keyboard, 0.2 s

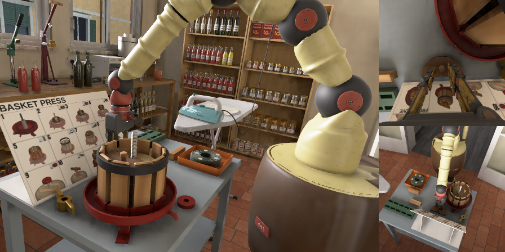R -207 396 805, 0 100 0, -45 0 -89, 36. Base. Camera 460, 3 29 96, 99 -11 0

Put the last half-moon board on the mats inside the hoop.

> a1 f18
